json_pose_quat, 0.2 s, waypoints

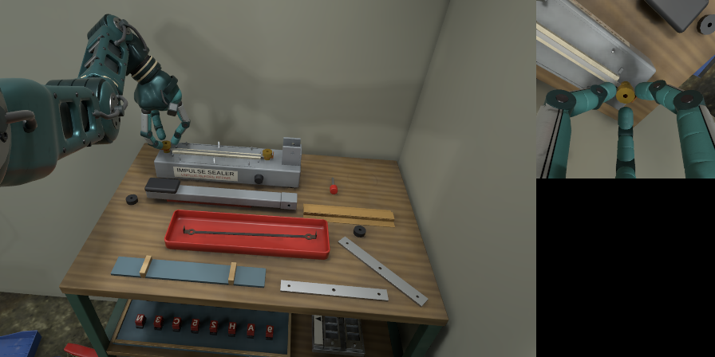R 644 16 92, 0 0 -100, -4 100 0, 26, tips 0 -21 153, 18 10 152, -19 11 153. Base. Camera -88 -205 574, 78 -3 -63, 0 -100 4
{"arm": {"position": [0.644, 0.016, 0.092], "rotation": [0.003, -0.018, 1.000, 0.001], "gripper": 0.026, "thumb": [0.000, -0.021, 0.153], "index": [0.018, 0.010, 0.152], "middle": [-0.019, 0.011, 0.153]}, "base": [0.000, 0.000, 0.000]}

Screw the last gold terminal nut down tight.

{"arm": {"position": [0.644, 0.016, 0.103]}}
